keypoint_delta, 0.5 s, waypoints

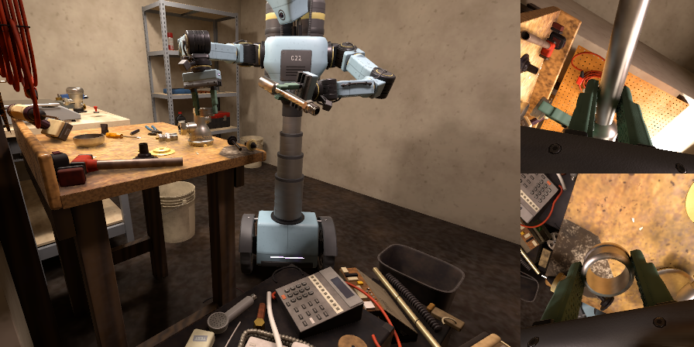R -173 113 955, 10 99 -13, -98 12 17, 48. L 61 49 906, -80 1 -60, 16 -96 -22, 20. Camera 1154, 0 32 95, 100 -1 0

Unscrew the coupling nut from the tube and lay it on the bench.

R488566472464512527483494529 L500499500497519505503482496
